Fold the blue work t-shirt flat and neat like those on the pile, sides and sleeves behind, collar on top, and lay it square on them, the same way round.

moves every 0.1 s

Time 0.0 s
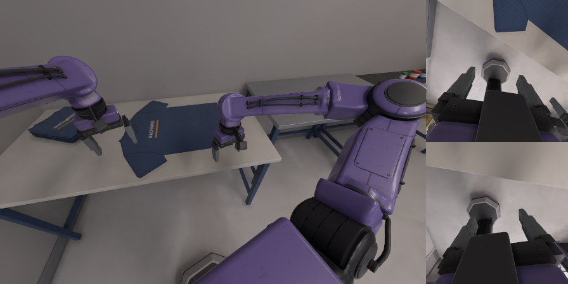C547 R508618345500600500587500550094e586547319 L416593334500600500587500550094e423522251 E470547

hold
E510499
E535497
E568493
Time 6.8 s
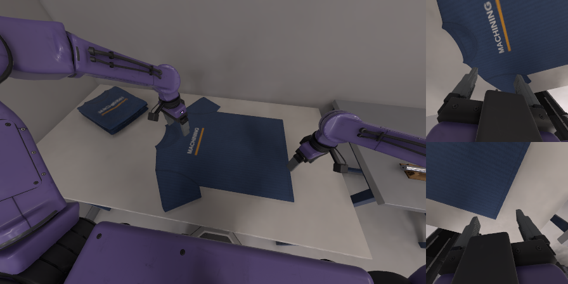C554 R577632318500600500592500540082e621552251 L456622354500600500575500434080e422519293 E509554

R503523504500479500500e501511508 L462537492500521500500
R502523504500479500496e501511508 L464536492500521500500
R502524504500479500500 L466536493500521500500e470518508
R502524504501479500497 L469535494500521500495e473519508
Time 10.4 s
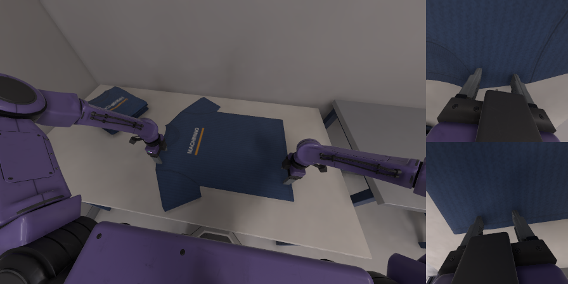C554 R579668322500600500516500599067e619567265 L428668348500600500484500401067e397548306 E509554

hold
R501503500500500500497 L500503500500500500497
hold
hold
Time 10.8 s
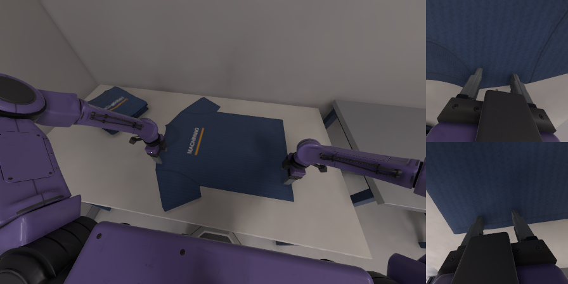C554 R579668322500600500516500599064e619567265 L428668348500600500484501401064e397548306 E509554

hold
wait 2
R501504500500500500493 L500503500500500500493
hold
L499504500
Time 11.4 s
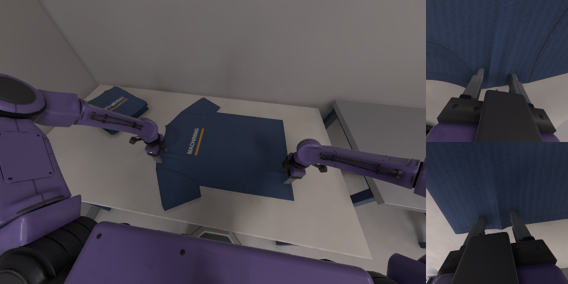C554 R579668322500600500516500599057e619567265 L428668348501600501484501401057e397548306 E509554

R500503500
R500503500500500500493 L499503500499500501494
hold
R501504500
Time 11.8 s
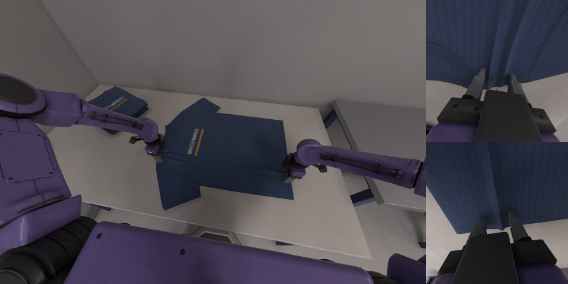C554 R579668322500600500516500599051e619567265 L428668348500600500484500401052e397548306 E509554

L500504500500500500500
R501503500499500500494 L500504500500500500493
hold
L499503500
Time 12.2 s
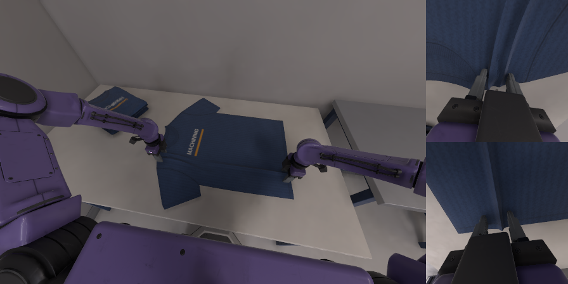C554 R579668322500600500516500599045e619567265 L428668348500600500484500401045e398548306 E509554

R500504500
R500504500500500499493 L499503500500500500493
hold
L500504500
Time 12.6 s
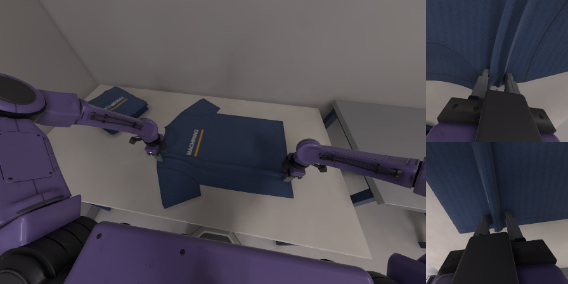C554 R579668322500600500516500599038e619566265 L428668348500600501484501401038e397548306 E509554

R501503500
R501503500500500500493 L500503500499500500493
hold
R501504500 L499504500
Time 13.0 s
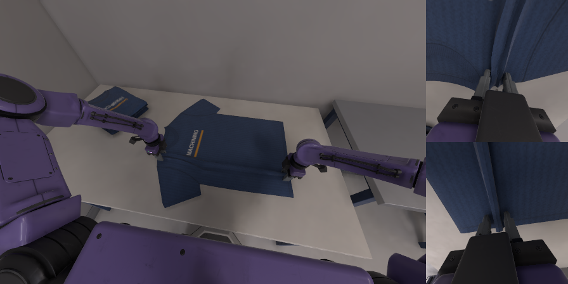C554 R579668322500600500516500599031e619566265 L428668348501600500484500401031e397548306 E509554

hold
R501504500500500500494 L499503500500500501494
hold
L500504500
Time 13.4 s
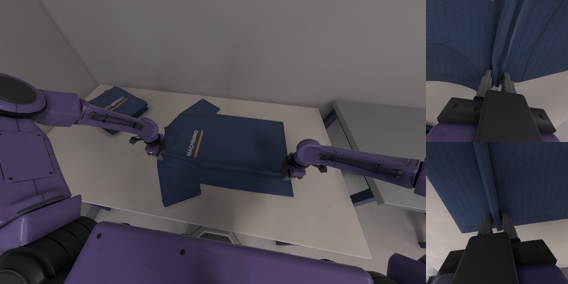C554 R579668322500600501516499599026e619566265 L428668348500600500484500401026e398548306 E509554

R500503500
R500503500499500500493 L499504500500500500493
L499503500
R501504501
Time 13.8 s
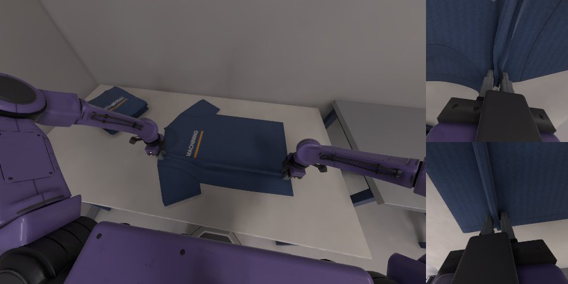C554 R579668322500600500516500599019e619566265 L428668348500600501484501401019e398548306 E509554

L499504500
R501503500500500500493 L499504500499500500493
hold
R501504500
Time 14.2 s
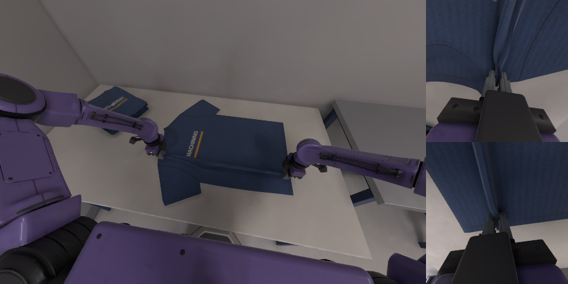C554 R579668322500600500516500599013e619566265 L428668348500600500484500401013e397548306 E509554

hold
R500504500500500500495 L499503500500500501495
hold
L500504500
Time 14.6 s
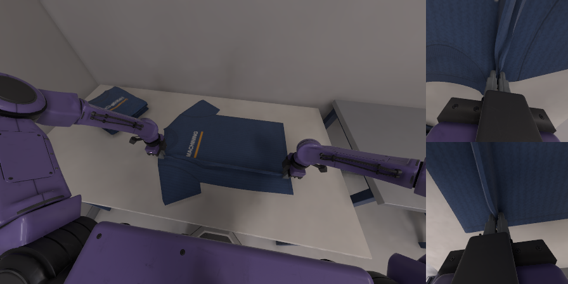C554 R579668322500600501515499599008e619566265 L428668348500600501484501401008e398548306 E509554

hold
R501503500
hold
R501504500
hold
L499503500
hold
hold
L500504500
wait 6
L499503500
hold
hold
L500504500
hold
hold
hold
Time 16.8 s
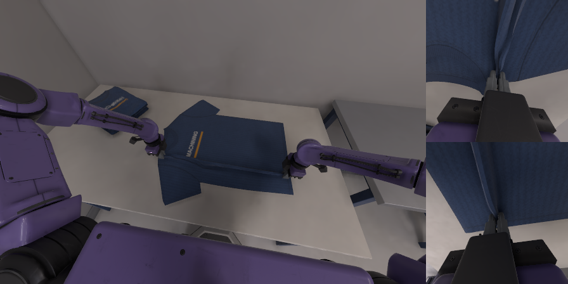C554 R579668322500600501515499599008e619566265 L428668348500600501484501401008e398547306 E509554

hold
hold
hold
L499503500
hold
hold
L500504500
hold
hold
hold
hold
hold
hold
L499503500
hold
L500504500
hold
hold
hold
hold
hold
hold
L499503500
hold
L500504500
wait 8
R501501500 L499500500
R502497500500501499500 L498496499500499499500
R502488499502501499500 L498488499502499499500
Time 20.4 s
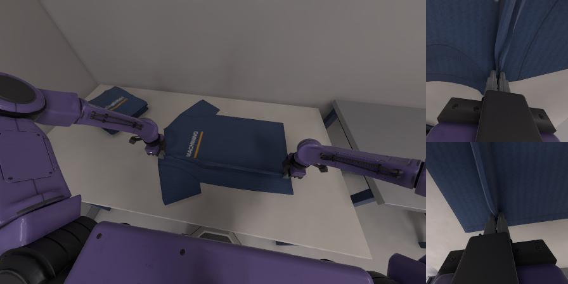C554 R579668322500600500516500599007e619566264 L428668348500600500484500401008e398547305 E509554

R501479499504500499495 L498479498504499499500
R500469498506500499500 L499470497506500499500
R500465497507500499500 L499465496507500499500
R500463497507500498500 L499463497507500499500
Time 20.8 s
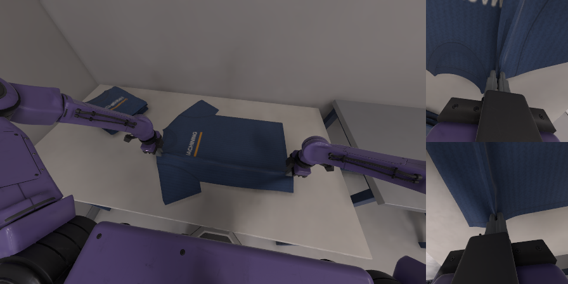C554 R579659321501600507516493598004e621563258 L427659347502600507485507401008e395540299 E509554

R499464497507500498500e509498473 L499463497507500499500e490476472
R499464497507500498500 L499463496507500499500e490478471
R499463496507500499500 L499464495507500499500e490479469
R499463495507500499500 L499463494507500499500e491480468
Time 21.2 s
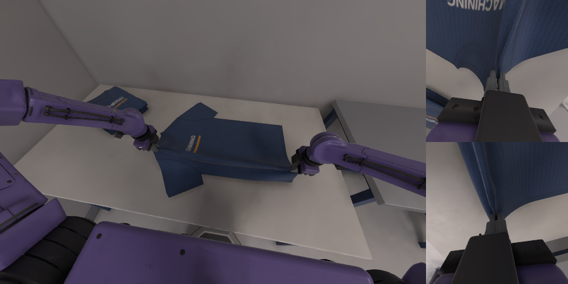C554 R579646320503599516516484597004e625563248 L427646346503599516485516402007e391532288 E509554

R499463495507500499500 L499464493507500499500e492482467
R499466495507500499500 L499466494507500499500e493484468
R499471496506500499500 L499471494506500500500e495488471
R499479496505500499500 L499478496504500500500e496492478
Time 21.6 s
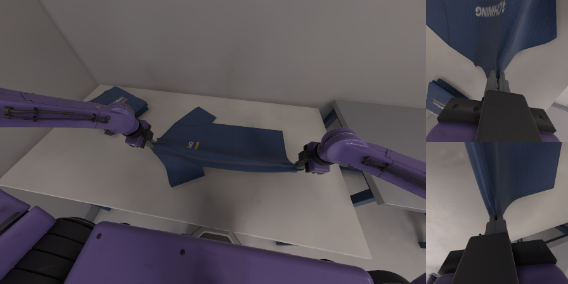C554 R579633318504597524516476596004e627565239 L427633344505597524485525404007e389526277 E509554

R500486498503500499500 L499486497503500500500
R500493499 L499493499
R500497500
hold
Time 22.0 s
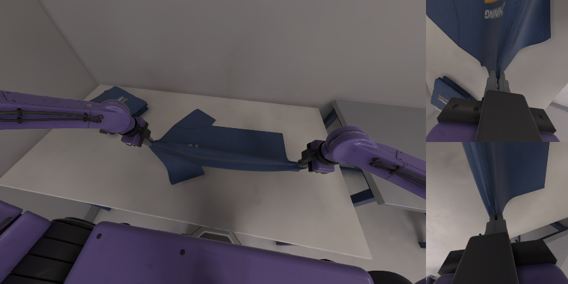C554 R579630317505596526515473595004e627566237 L426629343505596527485527405007e388524273 E509554

L500500500
hold
hold
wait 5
Le493506500
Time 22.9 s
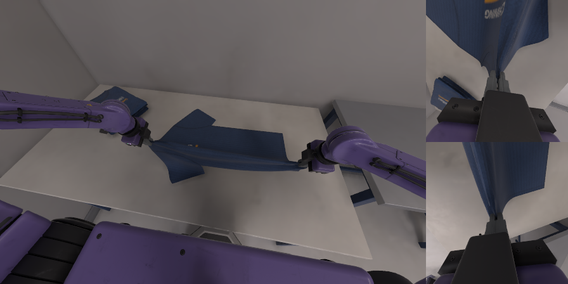C554 R579630317505596526515473595004e627566237 L426629343505596527485527405007e388524273 E509554

Le490509499
hold
hold
hold
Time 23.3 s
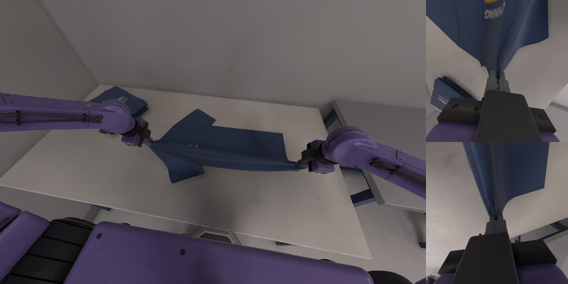C554 R579630317505596526515473595004e627566237 L427630343505596527485527405007e386527272 E509554

hold
hold
hold
hold
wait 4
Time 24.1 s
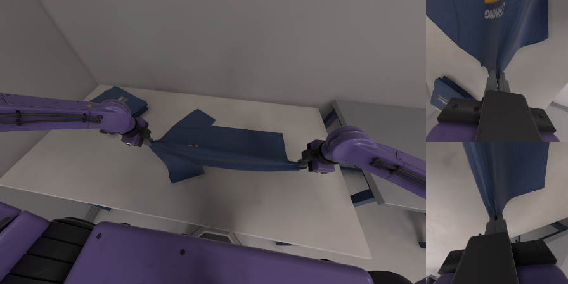C554 R578630317505596526515473595004e627566237 L426630343505596527485527405007e385527272 E509554

R500501500e500496500 Le500497503
Re500492501 L500501500e501493507
Re500487502 Le502488510
Re500484503 Le503485513
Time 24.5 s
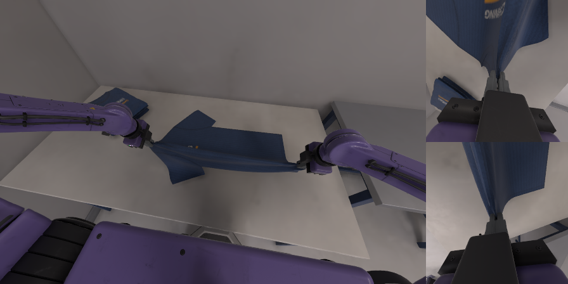C554 R579633318505596526515473595004e627567238 L427633343505596527485527405007e386528274 E509554

Re500481504 Le504483514
Re500479505 Le505482516
Re500479505 Le505482516
Re500479506 Le505482516
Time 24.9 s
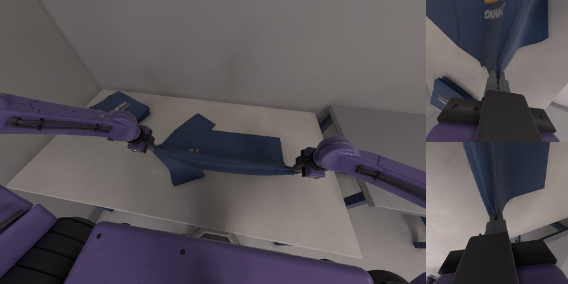C554 R578641318505596526515473595004e627567240 L427641343505596527485527405007e387530280 E509554

R500499500e499480506 L499499500e505484515
Re499482505 Le504486513
Re500486504 Le503489510
R500499499 L500499499
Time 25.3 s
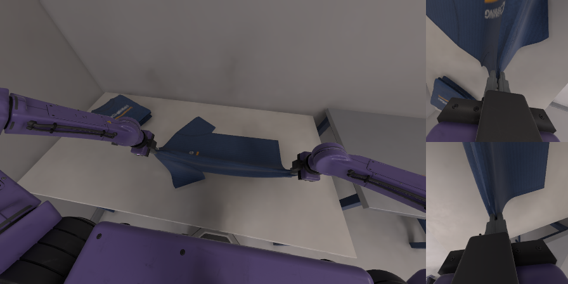C554 R579648318505596526515473595004e626567242 L426648343505596527485527405007e389532285 E509554

hold
hold
hold
hold
hold
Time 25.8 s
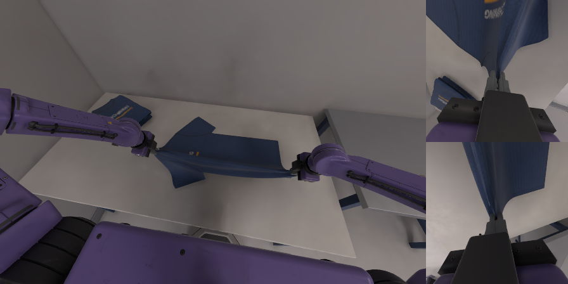C554 R578648317505596526515473595004e627567242 L426648343505596527485527405007e389531285 E509554

hold
Le487509498
Le472523493
Le462536488
Le461545485
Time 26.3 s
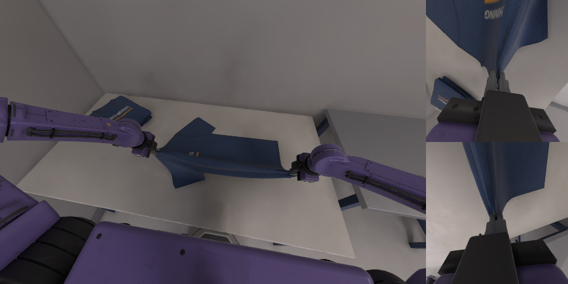C554 R578649317505596526515473595004e626567242 L426649343505596527485527405007e381539283 E509554

Le465548484
Le469551484
L501499500e474549484
Le480548486
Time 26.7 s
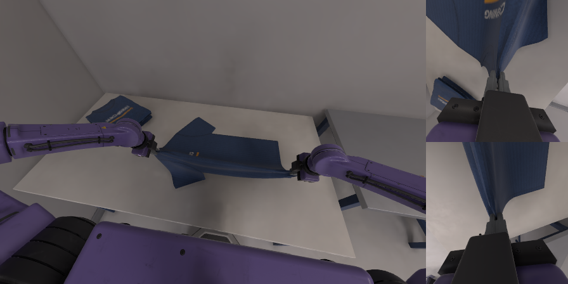C554 R578648317505596526515473595004e627567242 L427648343505596527485527405007e370556278 E509554

L500500500e485543488
Le490536491
Le492528491
Le496521495
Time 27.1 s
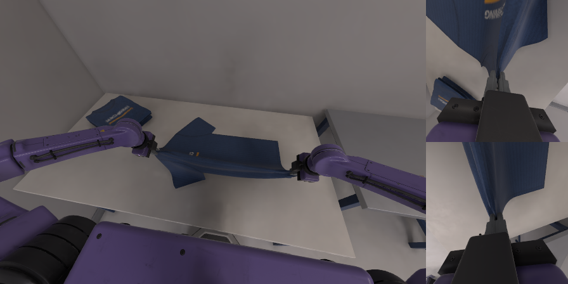C554 R579648317505596526515473595004e627567242 L427649343505596527485527405007e366569274 E509554

hold
Le497509497
hold
hold
